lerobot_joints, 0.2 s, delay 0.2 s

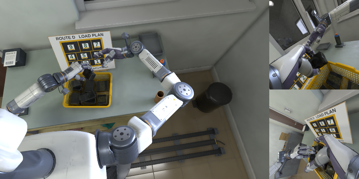R joints 55 55 -63 89 136 -55 29, 531 -140 282, -47 87 -14, 82 37 -43, 96, tips 15 -12 123, 23 106 124, 6 106 125, -10 40 66, -22 39 59. L joints 40 32 -59 115 39 -40 28, 497 -59 215, 15 -50 -85, -64 61 -47, 43, tips 15 -16 124, 23 -74 125, 6 -74 125, -10 -42 57, -22 -41 51. Torso joints 818. Base. Camera 46 -255 1052, 35 -6 -93, -15 -99 1
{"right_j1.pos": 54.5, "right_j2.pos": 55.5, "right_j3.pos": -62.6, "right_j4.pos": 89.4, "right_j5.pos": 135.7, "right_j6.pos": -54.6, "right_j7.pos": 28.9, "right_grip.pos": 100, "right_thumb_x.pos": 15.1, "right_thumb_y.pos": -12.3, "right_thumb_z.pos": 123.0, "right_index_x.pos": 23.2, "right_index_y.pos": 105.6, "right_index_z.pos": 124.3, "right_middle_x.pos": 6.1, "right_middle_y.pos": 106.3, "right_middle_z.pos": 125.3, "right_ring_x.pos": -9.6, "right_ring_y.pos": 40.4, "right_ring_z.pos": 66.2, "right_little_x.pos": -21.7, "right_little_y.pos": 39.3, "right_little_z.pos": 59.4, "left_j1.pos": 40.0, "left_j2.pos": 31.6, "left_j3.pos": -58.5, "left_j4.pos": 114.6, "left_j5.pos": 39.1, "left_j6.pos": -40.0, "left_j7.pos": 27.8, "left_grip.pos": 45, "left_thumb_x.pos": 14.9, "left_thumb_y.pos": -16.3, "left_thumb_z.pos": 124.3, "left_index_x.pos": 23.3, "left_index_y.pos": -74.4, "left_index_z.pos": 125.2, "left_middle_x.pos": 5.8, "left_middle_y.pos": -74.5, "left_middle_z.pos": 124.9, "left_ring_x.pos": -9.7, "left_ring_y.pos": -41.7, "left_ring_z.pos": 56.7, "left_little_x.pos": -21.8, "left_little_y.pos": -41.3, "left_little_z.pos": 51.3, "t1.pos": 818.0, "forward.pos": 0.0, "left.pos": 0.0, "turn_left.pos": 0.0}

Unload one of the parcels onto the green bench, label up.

{"right_j1.pos": 55.6, "right_j2.pos": 52.1, "right_j3.pos": -64.4, "right_j4.pos": 87.8, "right_j5.pos": 138.6, "right_j6.pos": -56.2, "right_j7.pos": 40.3, "right_grip.pos": 100, "right_thumb_x.pos": 14.9, "right_thumb_y.pos": -12.0, "right_thumb_z.pos": 123.1, "right_index_x.pos": 23.1, "right_index_y.pos": 105.7, "right_index_z.pos": 124.2, "right_middle_x.pos": 6.0, "right_middle_y.pos": 106.3, "right_middle_z.pos": 125.3, "right_ring_x.pos": -9.7, "right_ring_y.pos": 40.5, "right_ring_z.pos": 66.1, "right_little_x.pos": -21.5, "right_little_y.pos": 39.3, "right_little_z.pos": 59.3, "left_j1.pos": 30.1, "left_j2.pos": 32.4, "left_j3.pos": -47.7, "left_j4.pos": 120.1, "left_j5.pos": 33.4, "left_j6.pos": -35.0, "left_j7.pos": 38.4, "left_grip.pos": 29, "left_thumb_x.pos": 17.2, "left_thumb_y.pos": -42.4, "left_thumb_z.pos": 118.4, "left_index_x.pos": 22.9, "left_index_y.pos": -60.6, "left_index_z.pos": 122.4, "left_middle_x.pos": 5.5, "left_middle_y.pos": -60.9, "left_middle_z.pos": 120.9, "left_ring_x.pos": -10.6, "left_ring_y.pos": -42.4, "left_ring_z.pos": 56.0, "left_little_x.pos": -21.6, "left_little_y.pos": -41.9, "left_little_z.pos": 50.6, "t1.pos": 818.0, "forward.pos": 0.0, "left.pos": -0.1, "turn_left.pos": 0.0}
